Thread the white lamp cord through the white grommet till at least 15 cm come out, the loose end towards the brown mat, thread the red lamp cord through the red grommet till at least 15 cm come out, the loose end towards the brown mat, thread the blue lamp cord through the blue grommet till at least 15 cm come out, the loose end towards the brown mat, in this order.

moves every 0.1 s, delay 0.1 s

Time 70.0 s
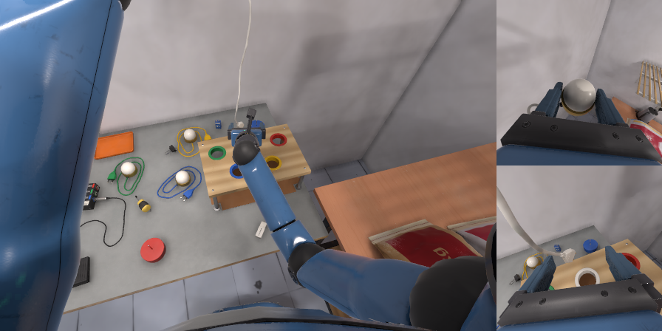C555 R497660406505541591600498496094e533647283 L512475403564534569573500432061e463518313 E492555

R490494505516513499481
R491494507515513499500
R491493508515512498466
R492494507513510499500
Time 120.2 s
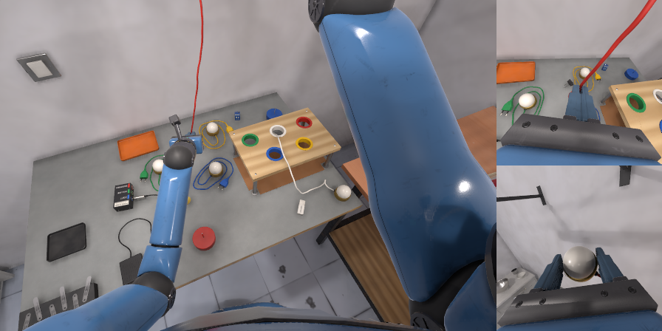C555 R473471408418510556556500583061e532533335 L451662395493554584600499509003e449649268 E492555

B516433481
B516435482
B515438483
L497499498500500500500 B514443485
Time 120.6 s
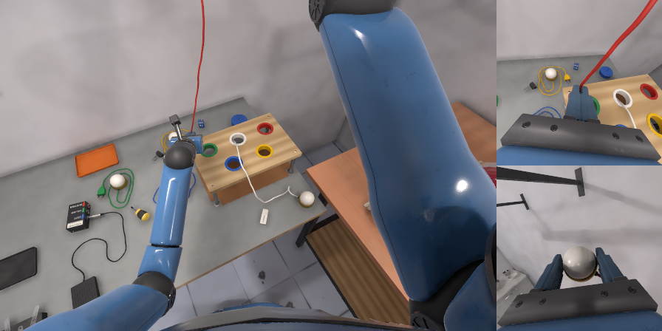C555 R474471408418510556556501583061e531533335 L450662395493554584600500509003e447649267 E492555

B513448486
L498499498 B512453487
B510459488
B508467490
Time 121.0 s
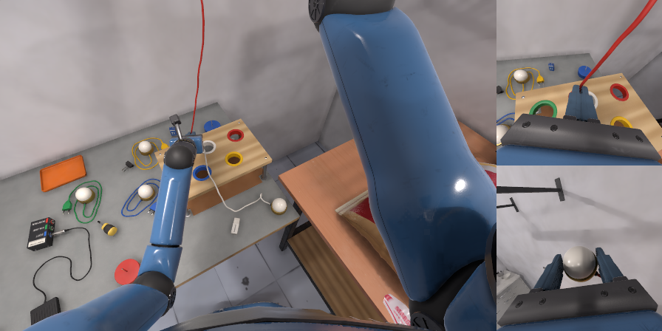C555 R474471408418510556556501583061e531533335 L450662395493554584600500509003e447649268 E492555

B506475493
B505483496
B503491498
hold
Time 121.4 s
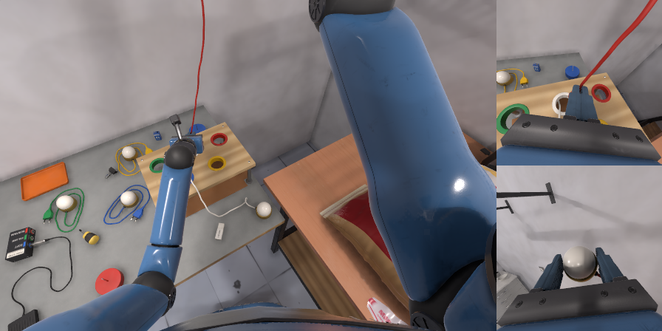C555 R474471408418510556556501583061e530533335 L450662395493554584600500509003e446649268 E492555

hold
hold
hold
hold
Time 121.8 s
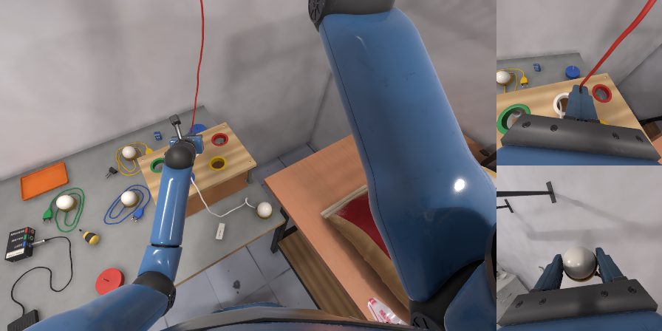C555 R473471408418510556556500583061e532533335 L451662395493554584600499509003e448649268 E492555

hold
hold
hold
hold
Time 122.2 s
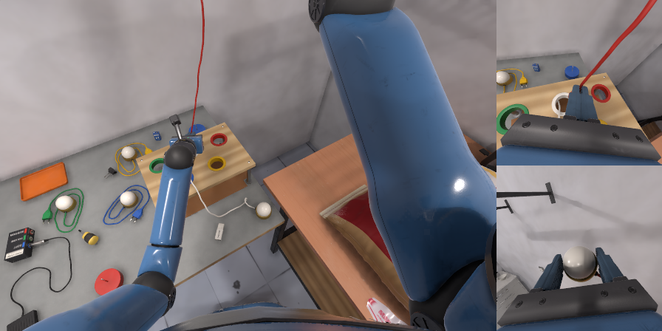C555 R474471408418510556556500583061e531533335 L450662395493554584600500509003e447649268 E492555

hold
hold
hold
R502499499 L502499500
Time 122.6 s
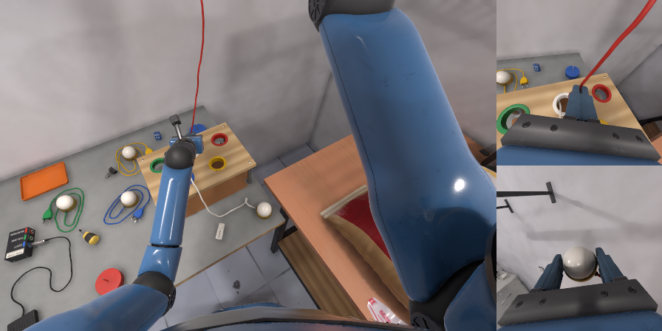C555 R473471408418510556556500583061e532533335 L450662395493554584600499509003e448649268 E492555

R499500500499500499500 L507499504
R495501500498501497500 L514500509499500500500
R491504500497502494500 L522500516
R488507501495502493500 L529500522499500500500
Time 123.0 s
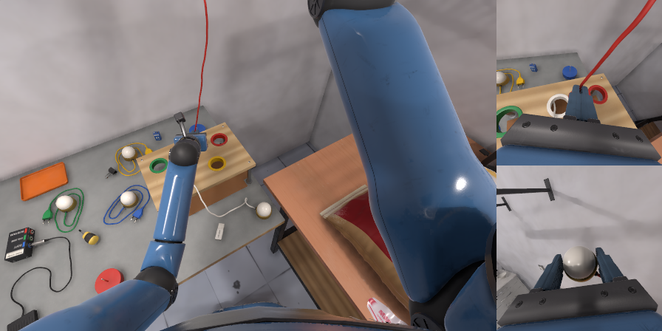C555 R472472408419514556557500582061e531531334 L454662398493555583600500509003e448648270 E492555

R487508502494502492500 L533500524498500500500
R488509502495502492500 L532501523498500500500
R490514500496502493500 L525508517
R492519499496502495500 L517515511
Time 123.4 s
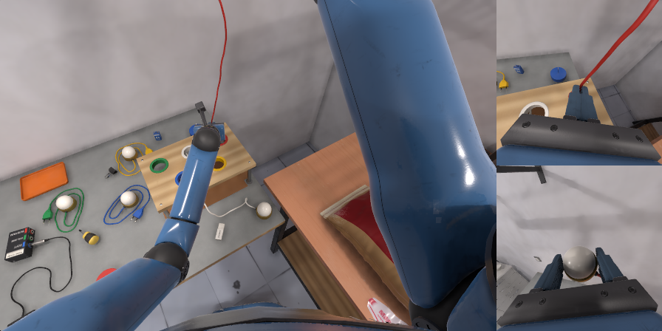C555 R466477410423530557560500580061e526522329 L469664409493557582600500509003e456641283 E492555

R493522500497501496500 L508519505
R493523500497501496500 L502518501
R493524500497501496500 L499519499
R494524500498501496500 L499519499499500500500
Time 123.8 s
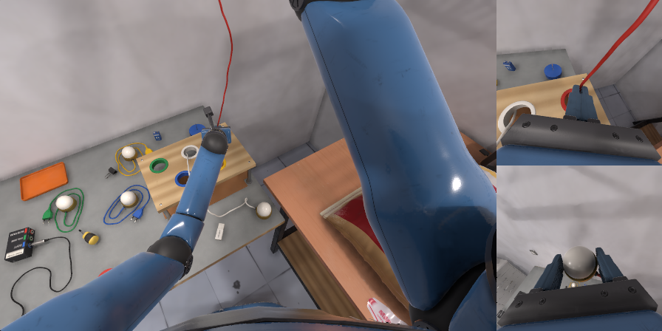C555 R463488410427538557561500579061e523529331 L471673411493557582600500509003e456640284 E492555

R495523500498501496500 L500519498
R495523499497501497500 L500517499
R495521499498501497500 L500516499
R496518500498500497500 L500514499500500500523
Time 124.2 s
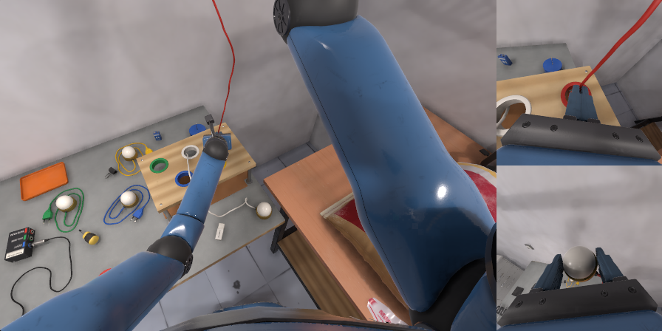C555 R460499411430543556562500578061e519537333 L471681411493558581600500509003e456640285 E492555

R498510499 L500508499
hold
hold
hold
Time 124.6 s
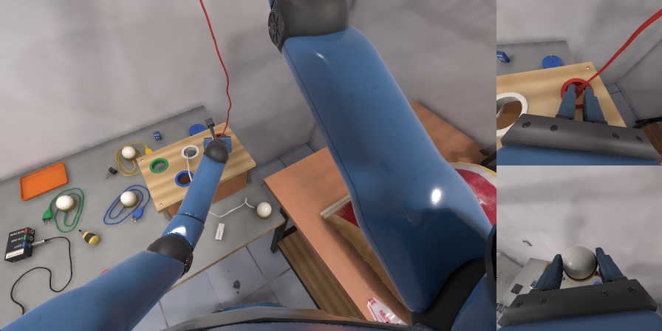C555 R460502411430545555562500578061e519539333 L471683411493558581600500509025e457640285 E492555

hold
R500499499 L501499498500500500540
R500503499 L501498492
R500508499 L501497483
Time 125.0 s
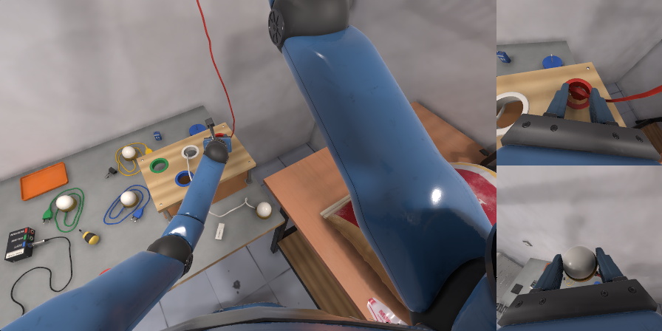C555 R460503411430545556562500578061e519540333 L471682410493557582600500509054e456641284 E492555

R501515499 L503492472500501500500
R502520498 L503482467501501500500
R502522498 L501467477502500500500
R501522498 L500454492503500501500
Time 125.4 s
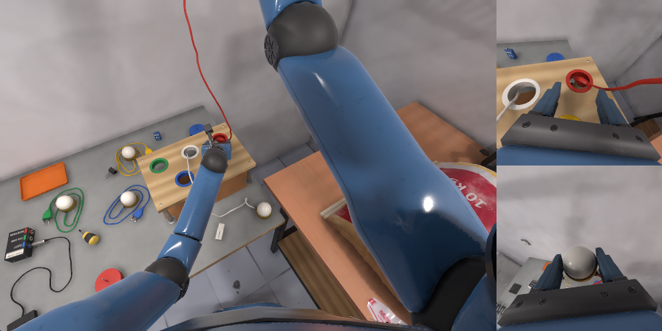C555 R460511411430545556562500578061e518550335 L471675399493556582600500509066e454647273 E492555

R500518499 L500450500503500501500
R499512500 L500455503502500500500
R499505500 L500466503502500500500
L500477501
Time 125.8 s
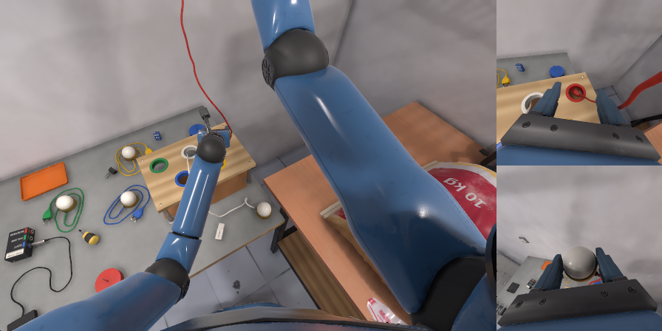C555 R460517411430545555562500578061e518556336 L471656399493553584600500508066e455646275 E492555

L500488499
hold
R501498498
hold
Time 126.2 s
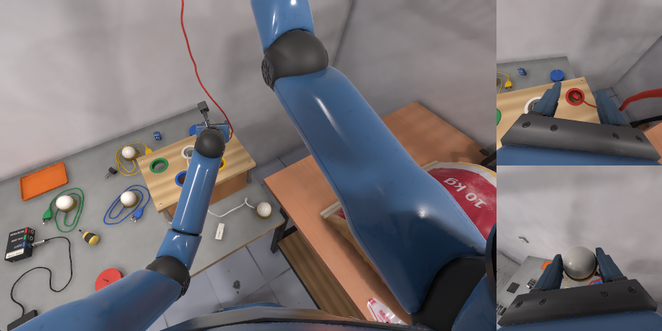C555 R460517411430545556562500578061e518556336 L471653399493553584600500508066e455646276 E492555

hold
hold
R501498499
R502498499 L501499499
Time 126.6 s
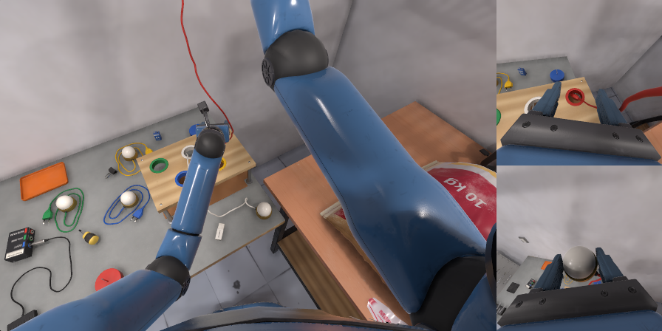C555 R460517411430545555562500578061e518556336 L471653399493553584600500508066e455646275 E492555

hold
L501499500
hold
hold
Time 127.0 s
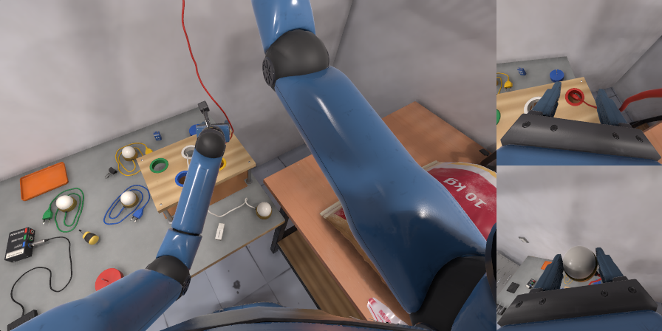C555 R460517411430545556562500578061e518556336 L471653400493553584600500508066e455645276 E492555

hold
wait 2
L498502492
R500497498 L495505485
R500492498 L491508478
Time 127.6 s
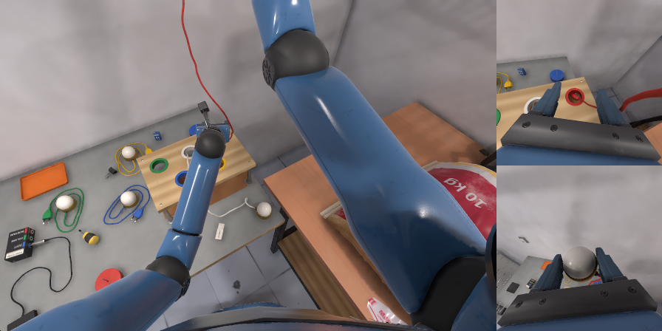C555 R460517411430545555562500578061e518556336 L471654398493553584600500508066e455646275 E492555

R500485498 L489510473
R500477498 L491509475
R500470498 L494506483
R501467498 L497503491
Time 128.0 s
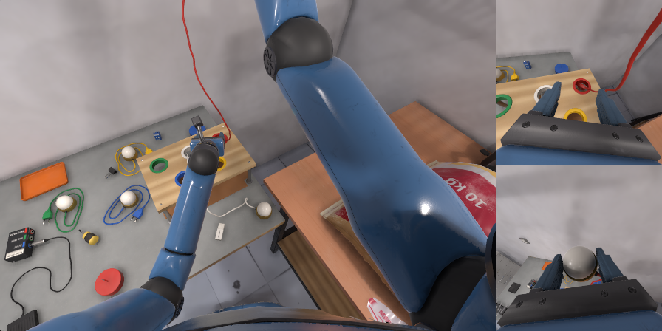C555 R460510411430545555562500578061e519546335 L467658388493553585600500508066e452651263 E492555

R502469499
R502475499
R501482499
R500490499
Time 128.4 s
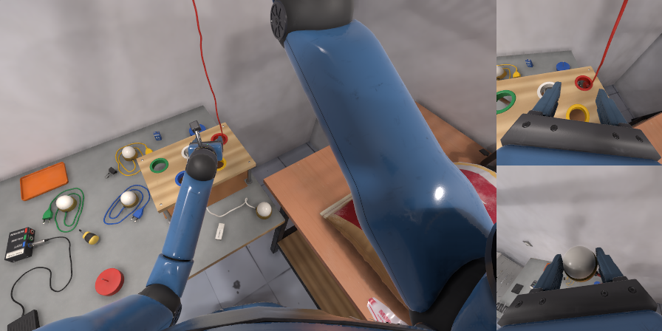C555 R460499411430545555562500578061e520533331 L466659386493553585600500508066e451651262 E492555

hold
hold
hold
hold
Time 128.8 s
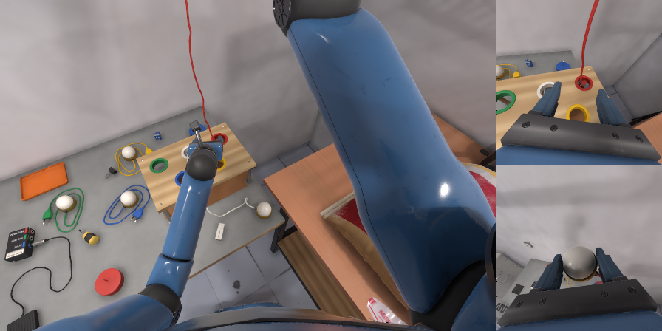C555 R460497411430545556562500578061e520532331 L466659386493553584600500508066e452651262 E492555

hold
hold
hold
hold
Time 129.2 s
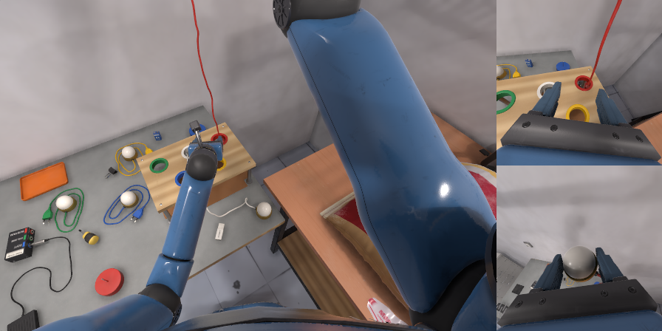C555 R460497411430545555562500578061e520533331 L466659386493553584600500508066e451651262 E492555

hold
hold
hold
hold
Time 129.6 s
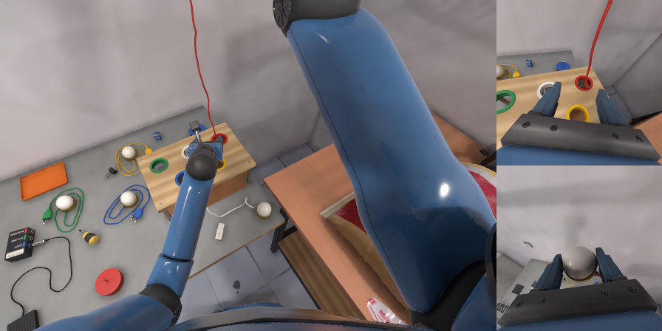C555 R460497411430545555562500578061e520533331 L466659386493553584600500508066e452651262 E492555

hold
hold
hold
hold
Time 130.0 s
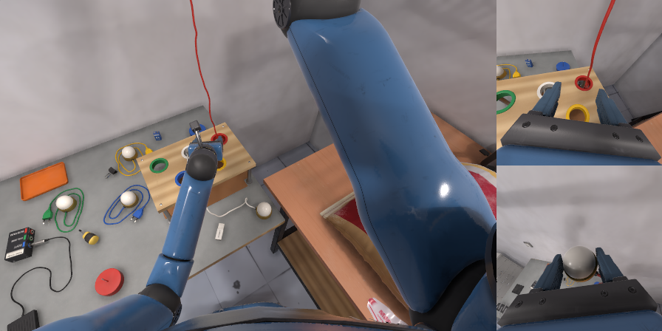C555 R460497411430545555562500578061e520533331 L466659386493553584600500508066e451651262 E492555

L500497505500500500494
L501493512
L503489522
L504486529
